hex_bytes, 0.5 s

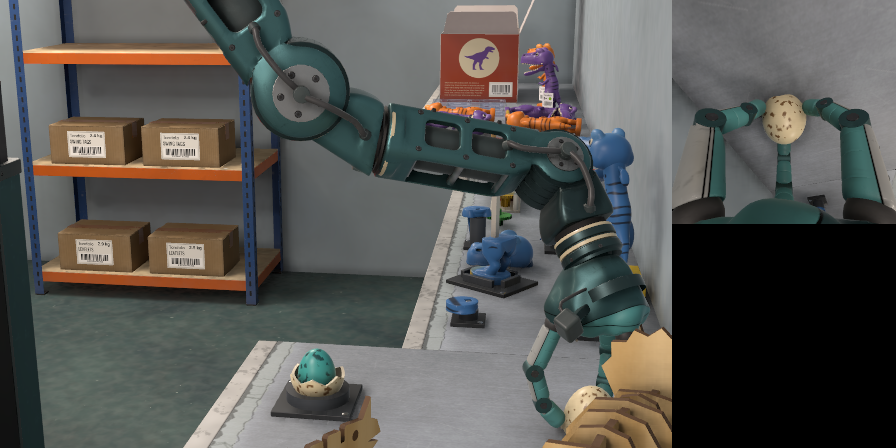R 248 433 918, 0 100 0, -50 0 87, 52, tips 0 -33 153, 29 17 153, -31 18 152. Base. Camera 457, 0 25 97, 100 1 0

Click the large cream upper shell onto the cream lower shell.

8017FF7EF800800800C6B80090378D6B774D74194A74075A800800800
